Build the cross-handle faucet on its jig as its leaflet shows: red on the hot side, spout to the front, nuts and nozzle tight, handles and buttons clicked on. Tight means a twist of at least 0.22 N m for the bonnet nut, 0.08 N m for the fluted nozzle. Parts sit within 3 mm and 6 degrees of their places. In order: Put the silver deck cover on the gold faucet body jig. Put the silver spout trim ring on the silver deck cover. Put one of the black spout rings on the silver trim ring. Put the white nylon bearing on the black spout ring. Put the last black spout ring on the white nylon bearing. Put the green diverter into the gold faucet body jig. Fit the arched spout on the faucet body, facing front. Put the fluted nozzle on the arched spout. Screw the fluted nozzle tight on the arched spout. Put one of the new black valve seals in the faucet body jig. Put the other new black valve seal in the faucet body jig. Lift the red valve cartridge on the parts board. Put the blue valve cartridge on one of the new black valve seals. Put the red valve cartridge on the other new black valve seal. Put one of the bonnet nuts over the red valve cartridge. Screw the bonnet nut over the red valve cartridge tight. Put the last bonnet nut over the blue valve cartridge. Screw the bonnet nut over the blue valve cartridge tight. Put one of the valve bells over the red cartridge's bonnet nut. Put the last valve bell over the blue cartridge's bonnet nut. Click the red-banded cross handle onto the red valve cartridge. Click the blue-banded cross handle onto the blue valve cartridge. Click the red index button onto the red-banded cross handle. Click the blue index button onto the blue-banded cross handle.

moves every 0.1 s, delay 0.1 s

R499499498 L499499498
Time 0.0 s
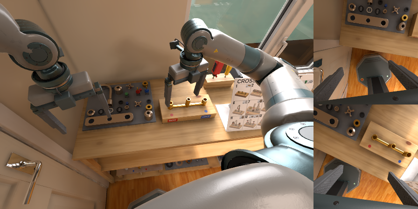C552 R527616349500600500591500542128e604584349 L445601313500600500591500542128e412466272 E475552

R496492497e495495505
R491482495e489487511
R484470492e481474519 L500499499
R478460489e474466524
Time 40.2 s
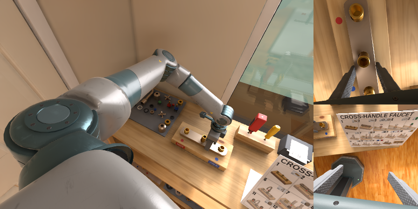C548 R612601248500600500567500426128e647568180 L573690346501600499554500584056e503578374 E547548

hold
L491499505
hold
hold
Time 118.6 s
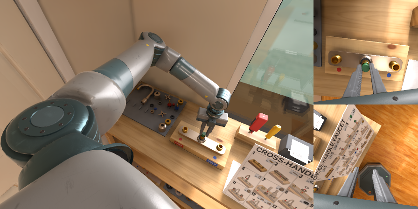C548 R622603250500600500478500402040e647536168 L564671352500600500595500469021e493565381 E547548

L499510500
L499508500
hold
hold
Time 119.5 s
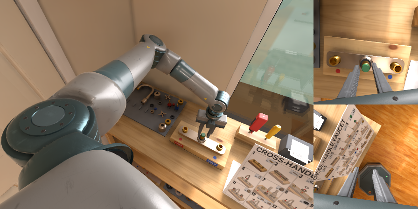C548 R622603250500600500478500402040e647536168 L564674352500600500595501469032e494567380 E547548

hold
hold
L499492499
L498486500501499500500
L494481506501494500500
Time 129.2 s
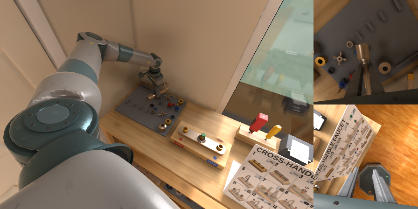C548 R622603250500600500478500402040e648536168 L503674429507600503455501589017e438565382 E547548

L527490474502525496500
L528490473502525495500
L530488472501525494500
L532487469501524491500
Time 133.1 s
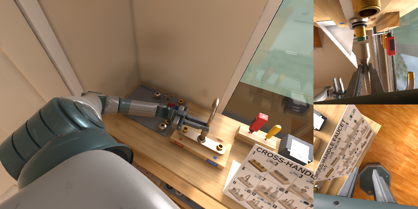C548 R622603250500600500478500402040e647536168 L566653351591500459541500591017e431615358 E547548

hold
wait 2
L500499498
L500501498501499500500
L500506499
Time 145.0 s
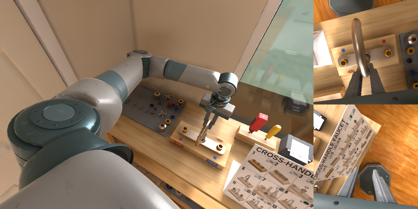C548 R622603250500600500478500402040e647536168 L563652352501600501420500561018e483581380 E547548

L499506499
L499506499
L499505500
hold
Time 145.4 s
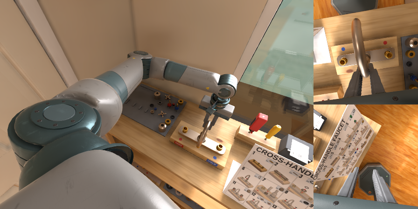C548 R622603250500600500478501402040e647536168 L563653352500600501416500555018e483581380 E547548

L499504500499500499500
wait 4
L499501500
R499499500 L499498500
L499497500
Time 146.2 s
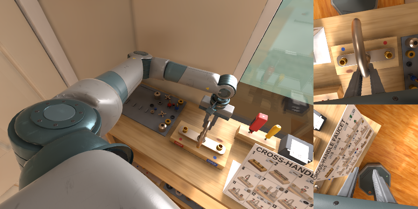C548 R622603250500600500478501402040e647537169 L563653352500600501416500555018e483582380 E547548

hold
hold
hold
L500498500499500499516
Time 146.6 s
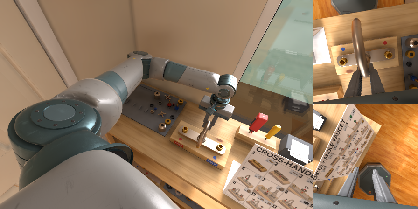C548 R622603250500600500478500402040e647536168 L563653352500600501416500555018e482582379 E547548

L500499500
hold
hold
hold
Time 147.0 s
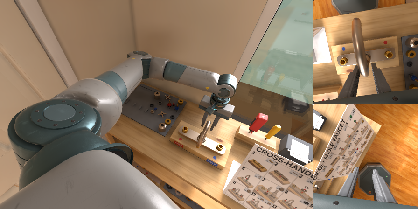C548 R622603250500600500478501402040e647536168 L563653352501600500416501555034e482582380 E547548

hold
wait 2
L506497512
L512496524500501500500
L508498532500506500500
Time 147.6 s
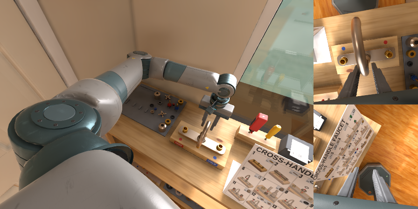C548 R622603250500600500478500402040e647536168 L564653353501600500416501555034e482582380 E547548

L497503532500513501500
L485507531500519501500
L479509532501523501500
L475509531500525500500
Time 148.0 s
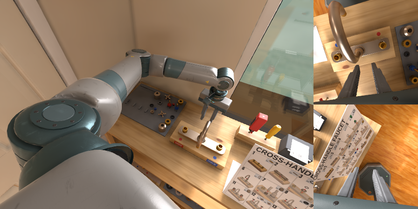C548 R622603250500600500478500402040e647536168 L565654362500600500423500563034e481580380 E547548

L473510530500525500500
L470510527500525500500
L468511524500525500503
L466512521500526500500
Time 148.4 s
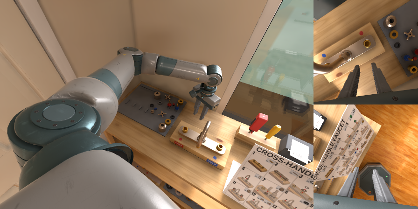C548 R622603250500600500478501402040e647536168 L556657373500600500445500584034e473579382 E547548

L465514520500526500497
L464515520500526500500
L464515520501525500500
L464515519500525500500
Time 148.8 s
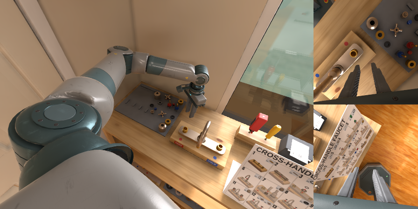C548 R622603250500600500478500402040e647536168 L547661379500600500467500594032e463578382 E547548

L464515519500525500500
L464515520500525500500e473495499
L465515520500525500500e474494499
L465515520500525500500
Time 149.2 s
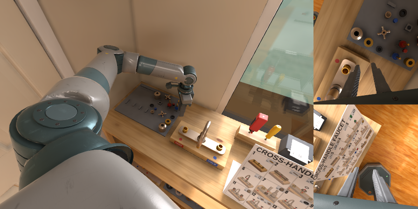C548 R622603250500600500478500402040e647536168 L535667386500600500497500600032e454577382 E547548

L464515519500525500500
L464515519500526500500
L464515519500526500500
L464515520500526500500
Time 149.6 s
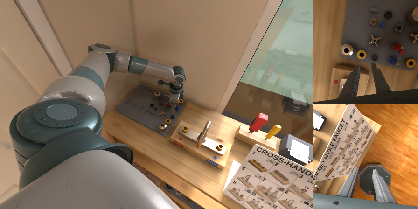C548 R622603250500600500478500402040e647536168 L525671391500600500521500598032e445576382 E547548

L465515519500525499500
L464515520501525500500
L465515519501525500500
L464516519501525500500
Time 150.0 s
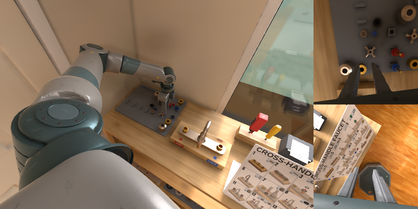C548 R622603250500600500478500402040e647536168 L515676398500600500547500588032e438575380 E547548

L464516519500525500500
L464515520500525500500
L465514519500525500500
L469513518500523500500
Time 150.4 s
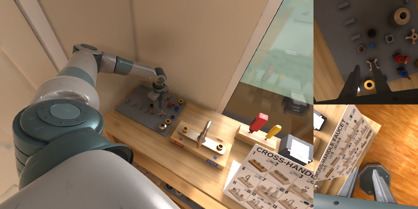C548 R622603250500600500478500402040e648536168 L502682405500600500572500570032e432574379 E547548

L473511515500520500500
L482507510500513500500
hold
hold
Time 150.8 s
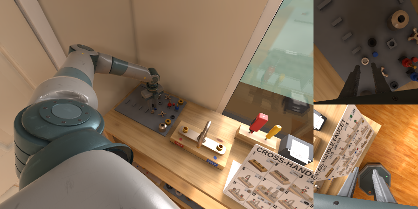C548 R622603250500600500478500402040e648536168 L495686410500600500584500554032e429574378 E547548

L499499499501501500500
hold
hold
hold
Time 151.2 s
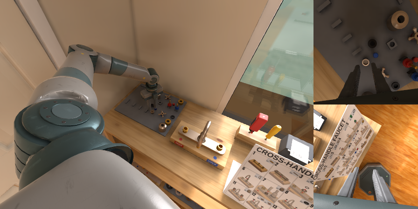C548 R622603250500600500478500402040e648536168 L494686410500600500585500552032e428574378 E547548

hold
hold
hold
L501499498
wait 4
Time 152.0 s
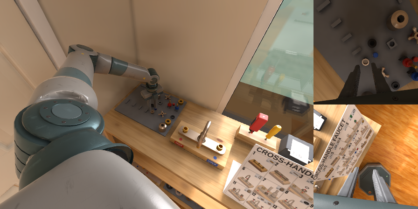C548 R622603250500600500478500402040e648536168 L494686410500600500585500553032e428574378 E547548

L500504499500505500500
L499510499499510500500
L499517499499514500500
L499522500500514500500e513509502
L499524500500511500500
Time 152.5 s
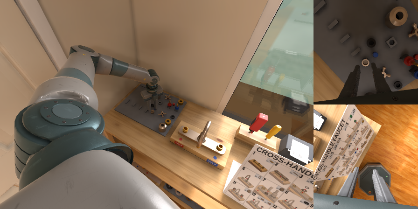C548 R622603250500600500478500402040e648536168 L494689410500600500589500546032e429576378 E547548

L500524499
L500519499
L500513498
hold
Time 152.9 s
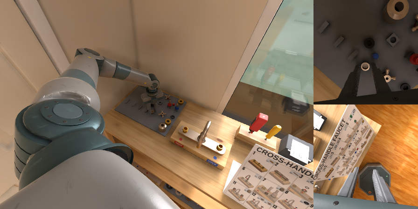C548 R622603250500600500478500402040e647536168 L494696410500600499593500537032e433579378 E547548

hold
hold
L500499499500500500494
hold
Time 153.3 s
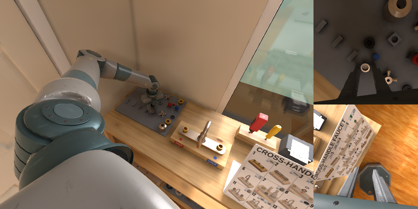C548 R622603250500600500478500402040e648536168 L494698410500600499593500537032e434580378 E547548

L500499499500500500486
hold
L499496500
L499482499
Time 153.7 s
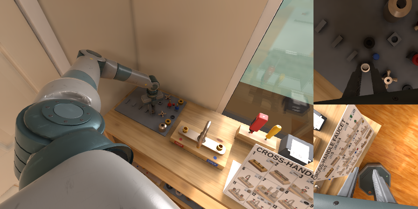C548 R622603250500600500478500402040e648536168 L494698410500600499593500537023e434580378 E547548

L499468499
L500468499
hold
L500490499
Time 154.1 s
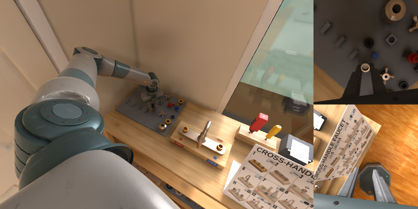C548 R622603250500600500478500402040e647536168 L494693410500600500593500537023e431576378 E547548

hold
L500498499
hold
L500498496
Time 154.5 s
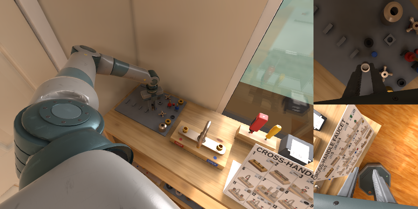C548 R622603250500600500478500402040e648536168 L494690410500600499593500537023e430575378 E547548

L505493485500504500500
L512488470500508500500
L520482454500513500500
L525477443500516500500
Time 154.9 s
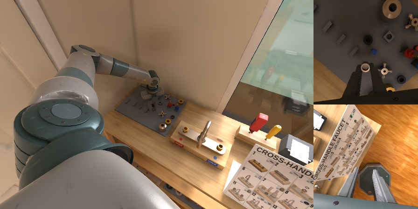C548 R622603250500600500478500402040e648536168 L495688407500600499594500534023e430575378 E547548

L527475437500518500500
L529473434500519500500
L529474433500519500500e512496505
L529474433500519500500
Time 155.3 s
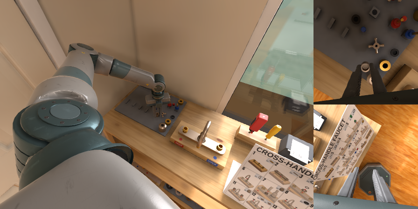C548 R622603250500600500478500402040e648536168 L503681389500600500599500517023e429573378 E547548

L528474433499519500500
L529474433499519500500
L528474433499519500500
L529474433500519500500
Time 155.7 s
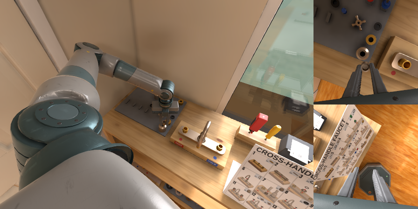C548 R622603250500600500478500402040e648537168 L511675371500600500600500499023e435574380 E547548

L529474433500519500500
L529474433500519500500
L529477433499519500500e557510505
L530480434499519500500e565510502
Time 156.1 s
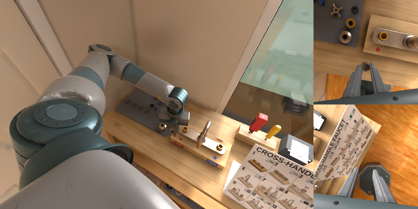C548 R622603250500600500478500402040e648537168 L520667350500600501598500478023e447577382 E547548

L538487440500519500500
L545492447500519500500
L546496459500517500500
L540498470499514500500
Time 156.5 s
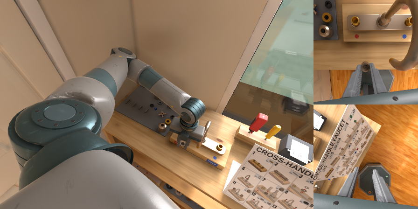C548 R622603250500600500478500402040e647536168 L533661328500600500590500456023e468580382 E547548

L526499482
hold
hold
L500499499
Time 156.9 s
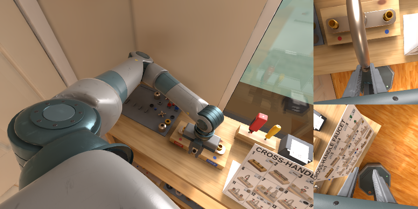C548 R622603250500600500478500402040e647537169 L542661321500600500584500446023e482583379 E547548

hold
hold
hold
hold
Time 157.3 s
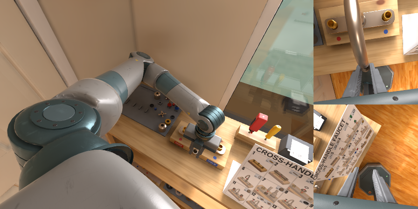C548 R622603250500600500478501402040e647537168 L543661320500600499584500445023e483583379 E547548

L498500500
hold
hold
L500500502501499500500
L502500504
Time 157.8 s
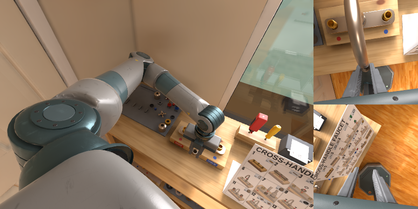C548 R622603250500600500478500402040e647537168 L543661321500600499584500446023e482583379 E547548

L505500507
L507499510
L508499512
L507499513
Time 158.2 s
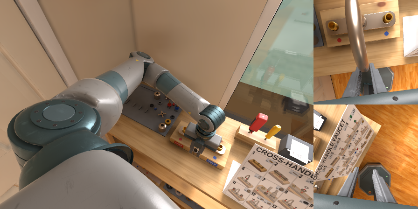C548 R622603250500600500478500402040e647537168 L544661322500600500584500446023e483582379 E547548

L505499510
hold
hold
hold
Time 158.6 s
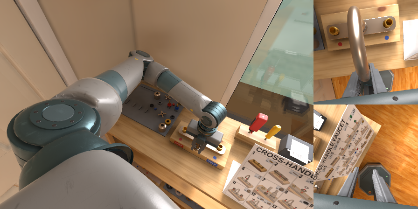C548 R622603250500600500478500402040e647537168 L547661326500600500584500446023e482581380 E547548

hold
L499498499500506500500
L499497499500511500500
L499496499500512500500
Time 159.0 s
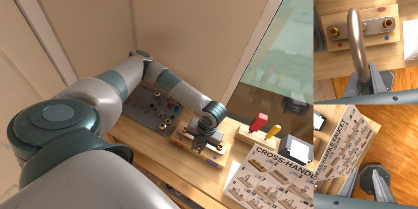C548 R622603250500600500478500402040e647537168 L547661326500600500583500444023e482581380 E547548

L499495499500509500500
hold
L499496499
L499497500500501500500
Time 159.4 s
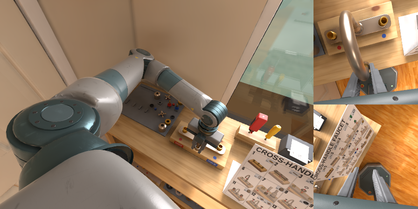C548 R622603250500600500478500402040e647537168 L547660326500600500577500436023e483580380 E547548

hold
hold
hold
L499497499
L499496499
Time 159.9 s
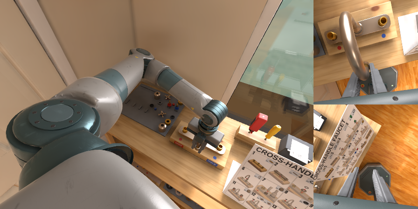C548 R622603250500600500478500402040e647537168 L547659326500600500577500436023e483580380 E547548

L499495499
hold
L499497500
L499498500500499500500
